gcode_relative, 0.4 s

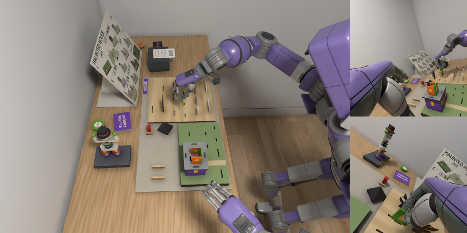R 625 -233 123, 9 0 -100, 99 5 9, 0, tips 15 40 124, 24 53 125, 7 54 125, -10 43 56. L 498 248 230, 12 -56 -82, -70 53 -47, 96, tips 15 12 123, 21 -106 124, 4 -106 125, -13 -107 122. Base. Camera 629 485 887, 2 -62 -78, -100 -4 0

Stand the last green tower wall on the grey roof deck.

T1 G91 G1 X0.5 Y90.4 Z19.4
